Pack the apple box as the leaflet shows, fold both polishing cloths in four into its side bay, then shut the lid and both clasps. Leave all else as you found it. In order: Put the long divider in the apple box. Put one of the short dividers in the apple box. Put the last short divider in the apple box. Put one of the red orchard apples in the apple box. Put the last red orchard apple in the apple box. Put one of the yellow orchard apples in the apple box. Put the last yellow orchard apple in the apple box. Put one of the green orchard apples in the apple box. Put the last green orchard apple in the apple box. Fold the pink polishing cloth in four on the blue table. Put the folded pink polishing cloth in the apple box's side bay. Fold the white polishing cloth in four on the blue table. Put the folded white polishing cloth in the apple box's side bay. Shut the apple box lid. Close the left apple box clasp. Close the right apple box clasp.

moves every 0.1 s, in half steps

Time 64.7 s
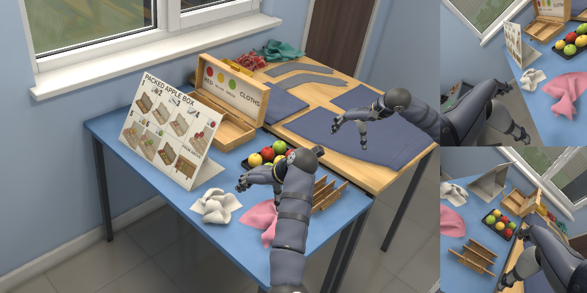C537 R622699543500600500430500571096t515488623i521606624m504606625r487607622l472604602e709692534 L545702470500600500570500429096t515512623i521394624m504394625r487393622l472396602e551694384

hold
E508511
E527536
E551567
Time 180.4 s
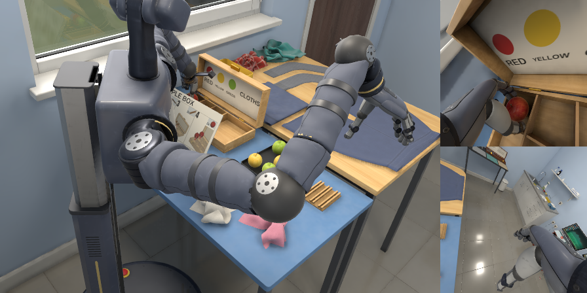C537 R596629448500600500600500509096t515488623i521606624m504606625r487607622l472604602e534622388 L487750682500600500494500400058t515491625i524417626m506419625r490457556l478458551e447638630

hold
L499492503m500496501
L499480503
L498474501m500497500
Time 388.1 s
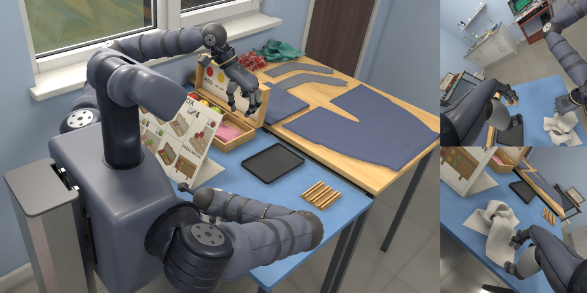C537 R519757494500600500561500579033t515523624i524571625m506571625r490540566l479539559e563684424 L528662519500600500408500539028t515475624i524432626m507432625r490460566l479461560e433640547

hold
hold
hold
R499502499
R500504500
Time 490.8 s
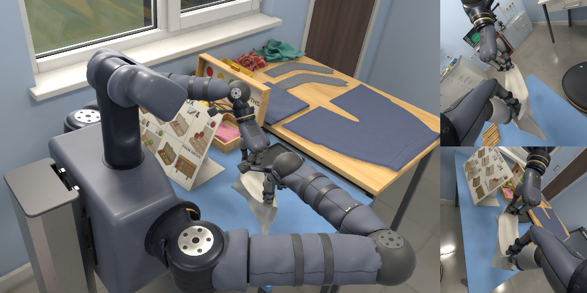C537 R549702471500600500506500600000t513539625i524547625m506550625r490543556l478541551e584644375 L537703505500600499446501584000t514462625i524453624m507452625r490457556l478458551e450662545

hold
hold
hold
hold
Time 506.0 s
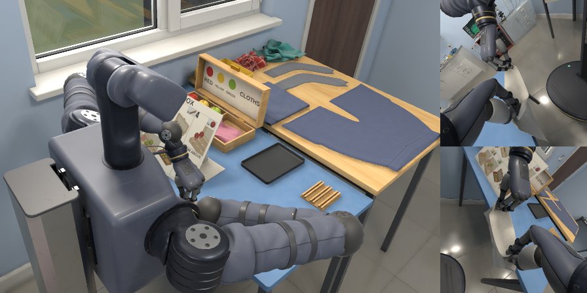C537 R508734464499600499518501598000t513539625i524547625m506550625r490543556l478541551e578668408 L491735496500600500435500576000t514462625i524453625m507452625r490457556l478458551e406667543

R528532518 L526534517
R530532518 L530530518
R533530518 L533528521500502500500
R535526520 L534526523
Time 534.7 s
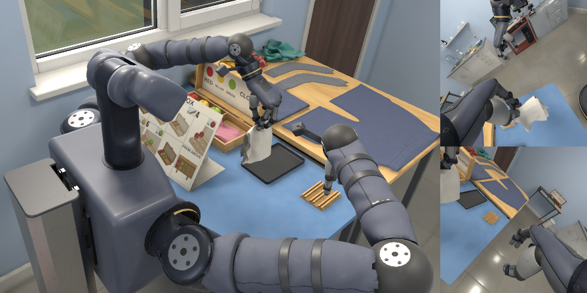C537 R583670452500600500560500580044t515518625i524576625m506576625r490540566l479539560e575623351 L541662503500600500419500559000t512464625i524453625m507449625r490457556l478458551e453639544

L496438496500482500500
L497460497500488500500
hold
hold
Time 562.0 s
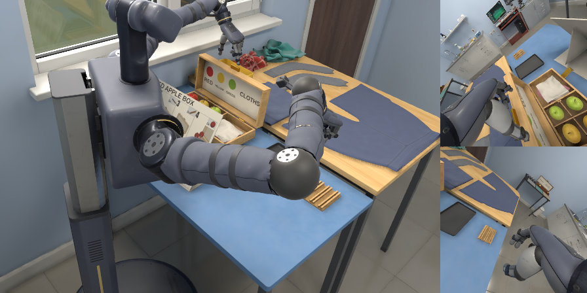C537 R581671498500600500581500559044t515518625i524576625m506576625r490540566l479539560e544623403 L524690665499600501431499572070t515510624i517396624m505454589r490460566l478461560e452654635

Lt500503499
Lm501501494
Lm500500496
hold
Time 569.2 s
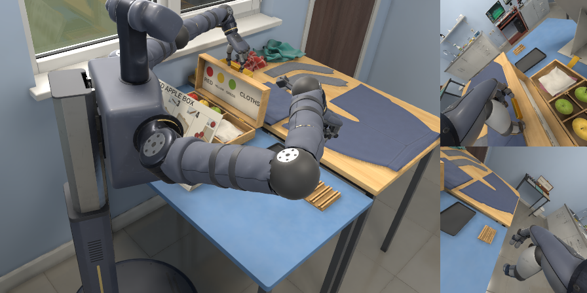C537 R581671498500600500581500559044t515518625i524576625m506576625r490540566l479539560e544623403 L532703671500600500432500573037t515489624i515417625m506457575r490460566l479461560e472656629

Lt500496500i500505500
Li500505500
Lt500497500i500505500
L500500500t500496500i500501500
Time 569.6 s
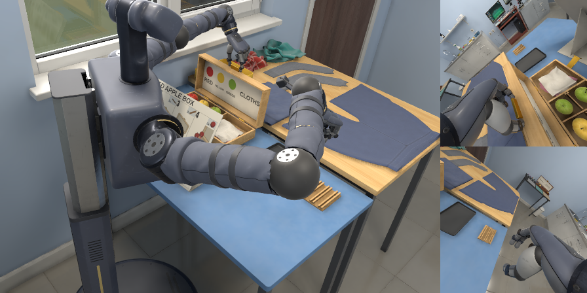C537 R581671497500600500581500559044t515518625i524576625m506576625r490540566l479539560e544623403 L532703671500600500432500573031t515485624i515422626m506457575r490460566l479461560e472656629

hold
Lt501500500i500502500
Lt501493499i501510499m500500498r500500499l500500499
Lt501486498i501517497m501500497r500500497l501500497
Lt501480496i502522495m501500497
Li502520496m500500497r500500497l501499497
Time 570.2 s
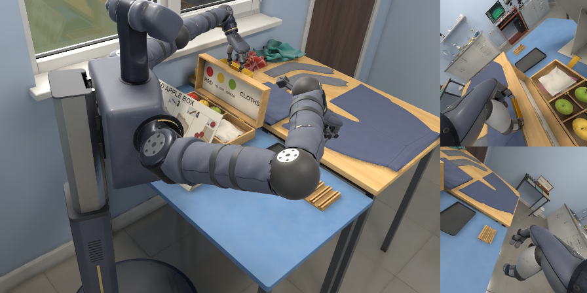C537 R581671497499600500581500559044t515518625i524576625m506576625r490540566l479539560e544623403 L532703671500600500432500573028t515483624i515424625m507457572r490460563l479461557e473656629

Lt502479496i503521496m500500497r500500497
Lm500500497r500500497l500500498
Lt501480496m500500497r500500497l500500498
L496498498m500500497r500500497l500500498
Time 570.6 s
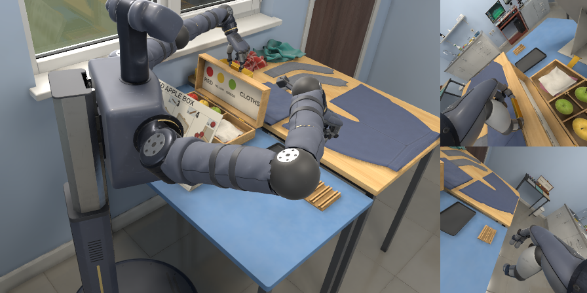C537 R581671497499600500581500559044t515518625i524576625m506576625r490540566l479539560e544623403 L532703671500600500432500573028t515483624i515424625m506457568r490460560l479460554e473656629

L491498494
L486496490m500500497r500499498l500499498
L483494485
L479494483498500501500
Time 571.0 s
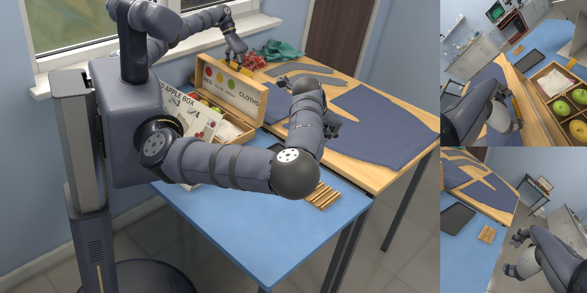C537 R581671498499600500581500559044t515518625i524576625m506576625r490540566l479539560e544623403 L529702669500600500432500573028t515483624i515424625m506457564r490459558l479459552e464658633

L476494478m500499498r499499499l500499499
L473494477
L471496474498500501500e443496511
L467498471m500499500r500499499
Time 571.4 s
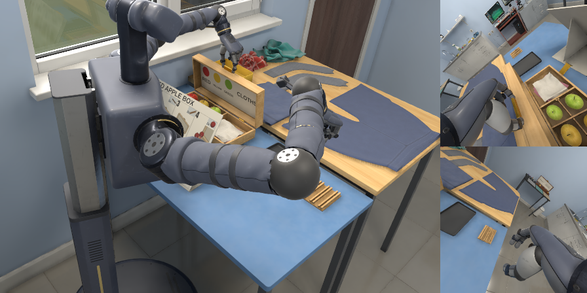C537 R581671498499600500581500559044t515518625i524576625m506576625r490540566l479539560e544623403 L524701663499600499432500573028t515483624i515424625m506456563r490458557l478458551e452658635

L465500468498502501500
L465502468497502502500
L466504470
L478502481498500501500
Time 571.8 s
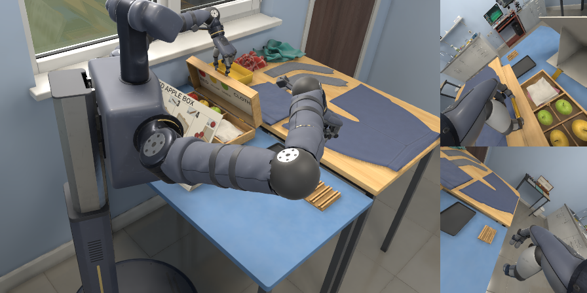C537 R581671498499600500581500559044t515518625i524576625m506576625r490540566l479539560e544623403 L516702657498600498432500574029t515483624i515423626m506455563r490458556l478458551e439658636

hold
hold
hold
L488502489
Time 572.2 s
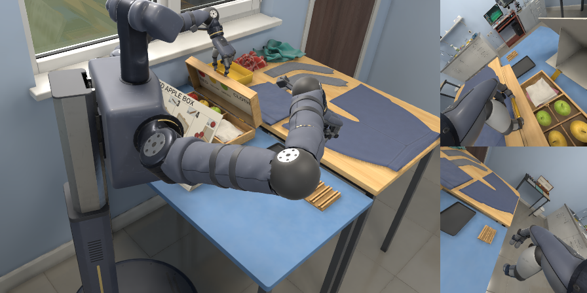C537 R581671498499600500581500559044t515518625i524576625m506576625r490540566l479539560e544623403 L516702656498600498432500574029t515483624i515424626m506455563r490458556l478458551e438658636

L476506478498500501500
L467510471
L466512470499500503500
L465516468498500504500
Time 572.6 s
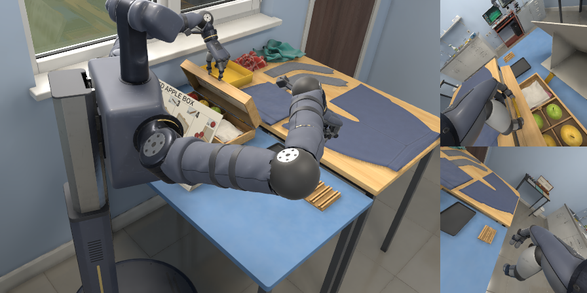C537 R581671497499600500581500559044t515518625i524576625m506576625r490540566l479539560e544623403 L509705650496600497432500573029t515483624i515423626m506455563r490458556l478458551e429658636

L464520466
L465524468495500503500
L465526468494500506500
L466530470493502507500
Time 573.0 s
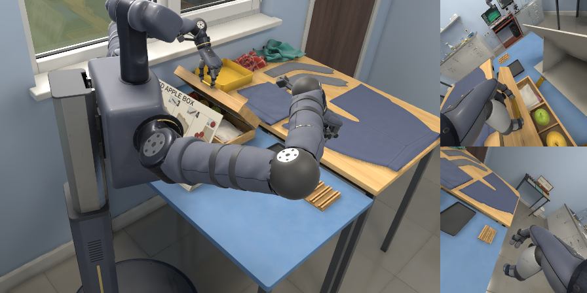C537 R581671498499600500581500559044t515518625i524576625m506576625r490540566l479539560e544623403 L502710643493600494432500573029t514483624i515423626m506455563r490458556l478458551e421657634

L467532471494502506500
L470534472494500506500
L471536474494500506500
L473538477494500506500
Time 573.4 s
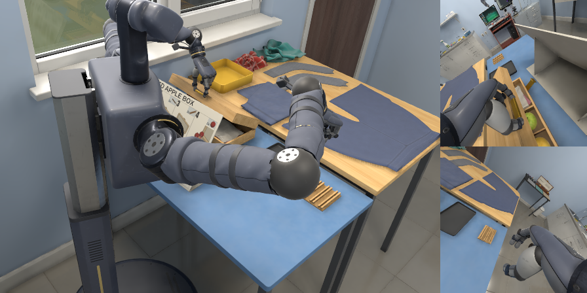C537 R581671498499600500581500559044t515518625i524576625m506576625r490540566l479539560e544623403 L495718637489599490432500573029t514483624i515423626m506455563r490458556l478458551e416656633

L477536479
L481534482497500502500
L483532485497500502500
L485530488497500502500
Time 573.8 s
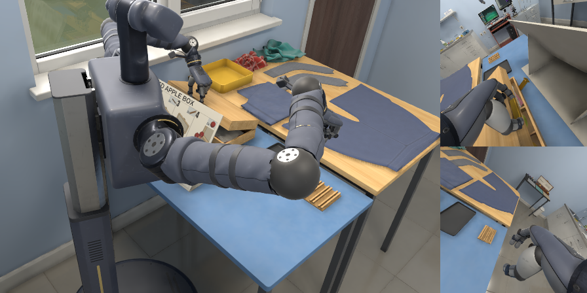C537 R581671498499600500581500559044t515518625i524576625m506576625r490540566l479539560e544623403 L492725634487598488432500573029t514483624i515423626m506455563r490458556l478458551e414656632

L488528489498502504500
L489524490t503481496r500499499
L491520494498500501500
L495510496
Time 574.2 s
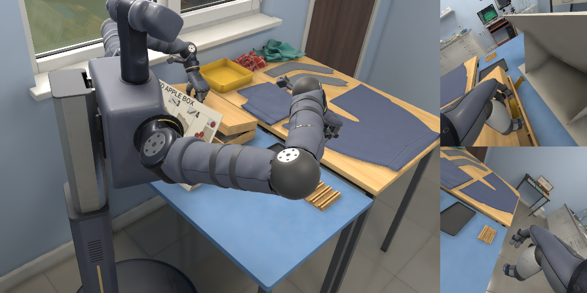C537 R581671498499600500581500559044t515518625i524576625m506576625r490540566l479539560e544623403 L490731632485598486432500573029t514482624i515423626m506455563r490457556l478458551e415656632

hold
hold
L499500498
L496504498
L496508498498500501500
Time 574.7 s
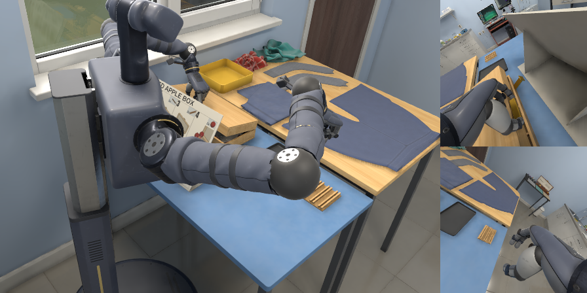C537 R581671498499600500581500559044t515518625i524576625m506576625r490540566l479539560e544623403 L489732632486598486432500573029t514482624i515423626m506455563r490457556l478458551e415656632

L495508496
L495508496
L495508496
L495510496
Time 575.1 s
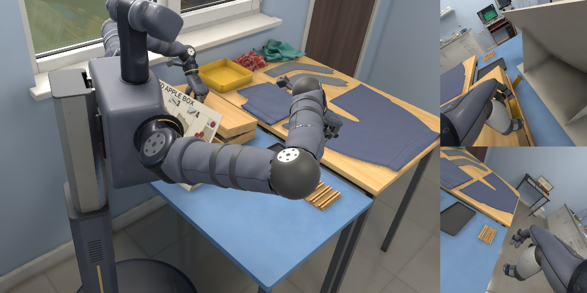C537 R581671498499600500581500559044t515518625i524576625m506576625r490540566l479539560e544623403 L489734631485598485432500573029t514482624i515423626m506455563r490457556l478458551e415657632

L496510498
L496510498
L496510498
L496510498
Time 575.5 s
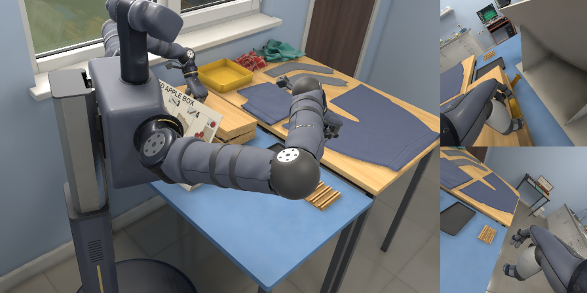C537 R581671498499600500581500559044t515518625i524576625m506576625r490540566l479539560e544623403 L488737631485598485432500573029t515482624i515423626m506455563r490457556l478458551e415657632

L496510498
L496510498
L496508498
L496508498
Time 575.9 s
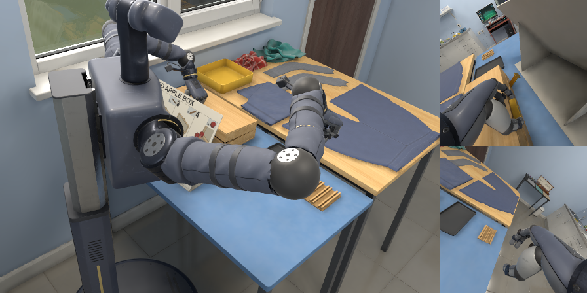C537 R581671498499600500581500559044t515518625i524576625m506576625r490540566l479539560e544623403 L488739630485598486432501573029t515482624i515423626m506455563r490457556l478458551e415657633

L496508498
L496508498
L496506498
L499504498
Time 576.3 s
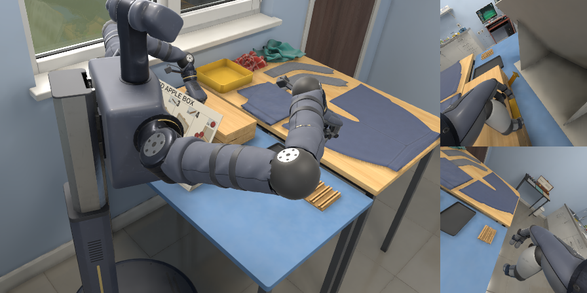C537 R581671498499600500581500559044t515518625i524576625m506576625r490540566l479539560e544623403 L487741630485598486432500573029t514482624i515423626m506455563r490457556l478458551e416658633

L499504498
L497504499
L497504499
L499504498
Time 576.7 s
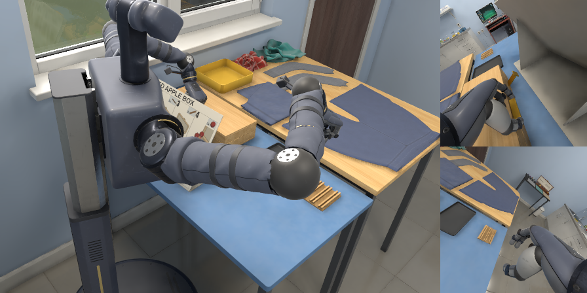C537 R581671497499600500581500559044t515518625i524576625m506576625r490540566l479539560e544623403 L487741630485598485432501573029t515482624i515423626m506455563r490457556l478458551e416658633

L498506497
L496506498
L500498500
L500498500
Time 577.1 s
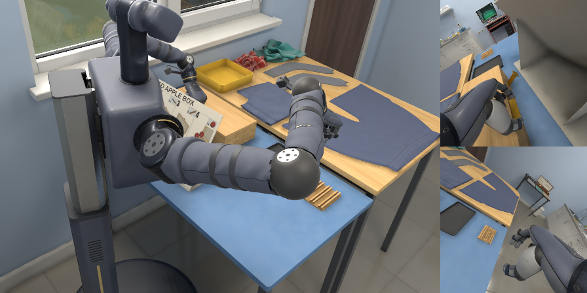C537 R581671498499600500581500559044t515518625i524576625m506576625r490540566l479539560e544623403 L487741630485598486432500573029t515483624i515424626m506455563r490457556l478458551e416658633

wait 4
L497500499t502488499i501513498
Lt500498500i500502500
Lt500501500i500499500
Lt500502500i500498500
Lt500503500i500497500
Lt500506500i500495500m500501502r500501501l500501501
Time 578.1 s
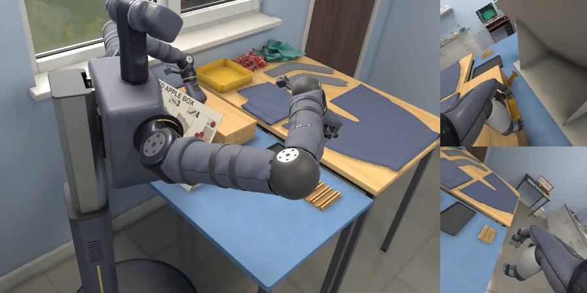C537 R581671498500600500581500559044t515518625i524576625m506576625r490540566l479539560e544623403 L487742630485598485432500573033t514485624i515420626m506455563r490457556l478458551e416658633

Lt500506500i500494500m500501505r500501502l501502503
Lm500502507r500502506l501502505
Lt501502500m500501507r500501504
Lm500500506
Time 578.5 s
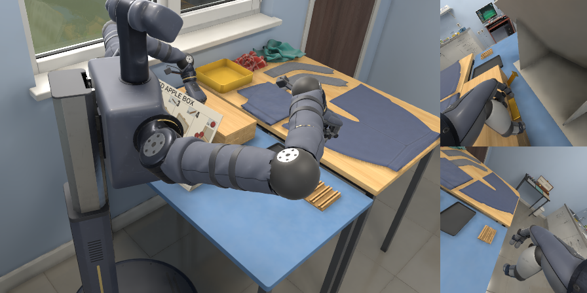C537 R581671498500600500581500559044t515518625i524576625m506576625r490540566l479539560e544623403 L487742630485598485432500573040t514491624i515415626m506457570r490459561l479461556e416658633

Lr500502503l500500502
Lr500502503
Lr500501503l500500502
Ll500500502
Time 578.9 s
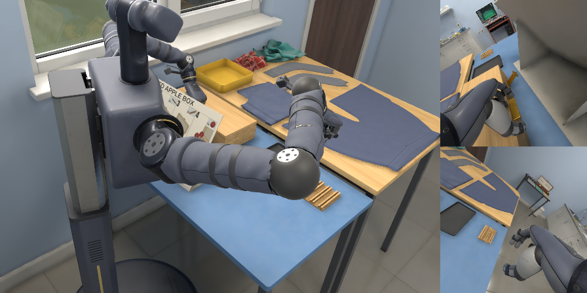C537 R581671498500600500581500559044t515518625i524576625m506576625r490540566l479539560e544623403 L487741630485598485432500573041t515491624i515414626m506457574r490461564l478461558e416658633

L499494498r500499502
L499478498
L497464499
L494460499
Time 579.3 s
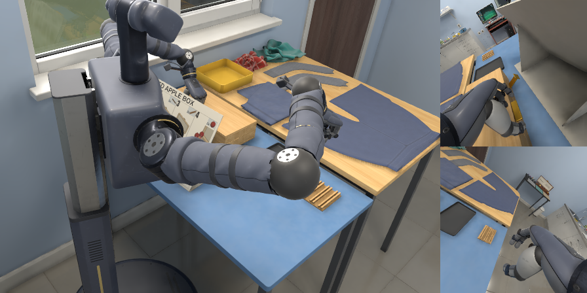C537 R581671498500600500581500559044t515518625i524576625m506576625r490540566l479539560e544623403 L487736629485598486432500573041t515491624i515414626m506457574r490460566l478461559e414657632

L490466499500504500500
L483474506501514497500
L478480510499524496500
L474484512498526494500
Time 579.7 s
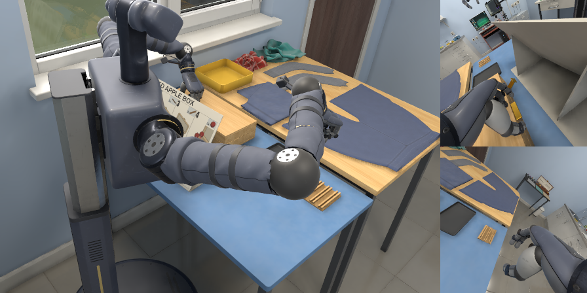C537 R581671497500600500581500559044t515518625i524576625m506576625r490540566l479539560e544623403 L483731631486598487442502581041t515491624i515414626m506457574r490460566l478461559e412655631

L472488511500528493500
L470490512500528493500
L470488512499528496500
L470488512499528496500
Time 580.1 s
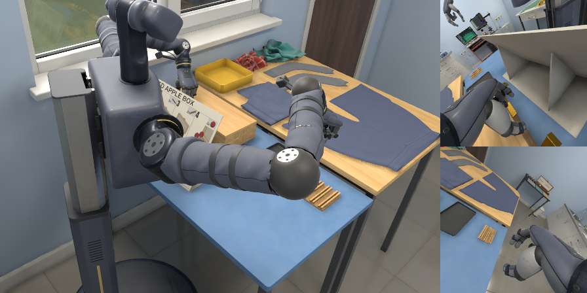C537 R581670497500600500581500559044t515518625i524576625m506576625r490540566l479539560e544623403 L476728634489599490460505591041t515491624i515414626m506457574r490460566l478461559e411654631

L475490509499522496500
L486496504501512497500
hold
L500500500
hold
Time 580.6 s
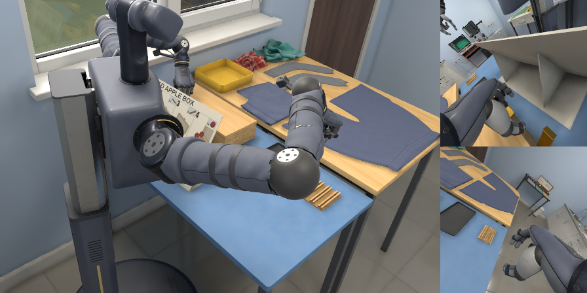C537 R581670497500600500581500559044t515518625i524576625m506576625r490540566l479539560e544623403 L474727635490599491467505594041t515491624i515414626m506457574r490460566l478461559e410653631

Lt502499501i500498500m500500501
Lt524486500i501490499m499500512r500501504l501500501
Lt548462490i505468491m498480541r499496528l500501512
Lt551440472i507455480m497430548r494459553l494485536
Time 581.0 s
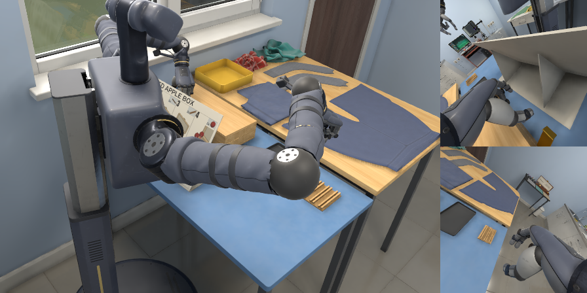C537 R581671498500600500581500559044t515518625i524576625m506576625r490540566l479539560e544623403 L474727635490599491467505594033t554468621i518392621m505448606r490460586l479462568e410653631

Lt525429457i509460477m499398516r491406533l484444540
Lt491439459i507476482m500419488r492404500l479422514
Lt484466476i505488489m501463481r499439477l487439492
Lt489489493i501498498r501483489l494471484
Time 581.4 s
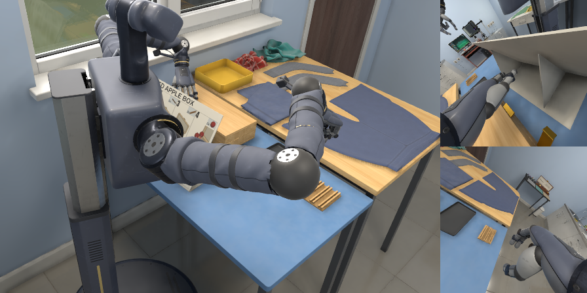C537 R581671497500600500581500559044t515518625i524576625m506576625r490540566l479539560e544623403 L474727635490599491467505594029t561399575i526358598m504353608r482358601l459384592e410653631

Lt497505505i495517515m500513509r501500500l499492493
Lt495519512i490549529m499561517r502535519l501512508
Lt485532512i492577524m501595488r505582508l510554513
Lt473541503i496569510m502580460r507592467l517576486
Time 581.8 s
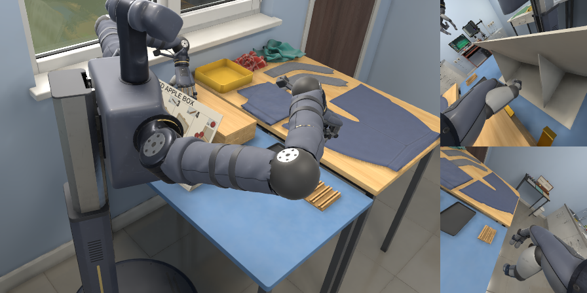C537 R581671497500600500581500559044t515518625i524576625m506576625r490540566l479539560e544623403 L474727635490599491467505594000t548423588i516421629m502437612r486423617l465420604e410653631

Lt471538494m505538452r505559447l515559461
Lt480526495m502507477l512523460
Lt490511496m500501492
Lt497503499i500503499m500501497r500500496
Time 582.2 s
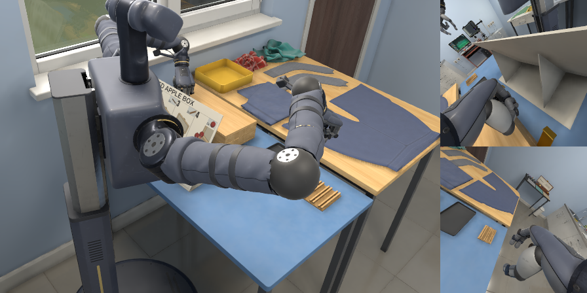C537 R581671498500600500581500559044t515518625i524576625m506576625r490540566l479539560e544623403 L474727635490599491467505594000t523454582i516447626m506456576r490459567l478461560e410653631

L494500502500504500500t497502498i501506498
L479504509502514496500t498502498
L468508516503524493500
L462510518503528493500i500502500
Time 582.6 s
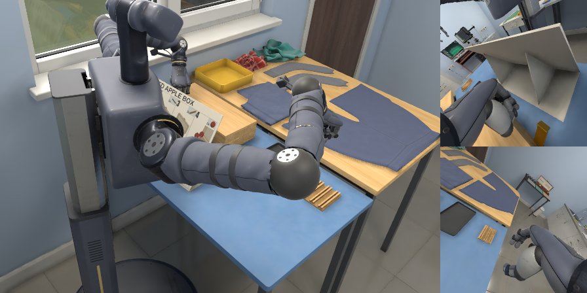C537 R581671497500600500581500559044t515518625i524576625m506576625r490540566l479539560e544623403 L469729637492599494479505598000t521456580i517452624m506457574r490459566l478461560e409653631

L462510518503528493500i500500501
L463510520503528493500
L466512517503526493500
L467520515503526493500i500501500
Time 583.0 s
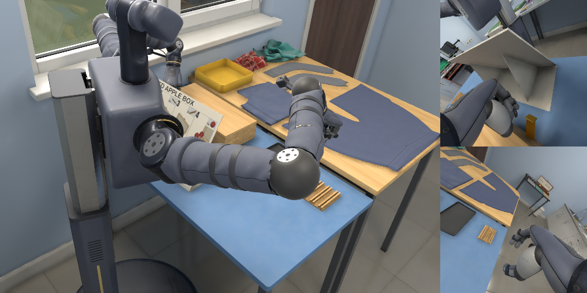C537 R581671497500600500581500559044t515518625i524576625m506576625r490540566l479539560e544623403 L462731641496600497499503600000t521456580i517452624m506457574r490459566l478461560e408652630

L467532512504528495500i500502500
L474544508504526495500i500501500
L482552505504520495500i500499500
L491550504503512498500
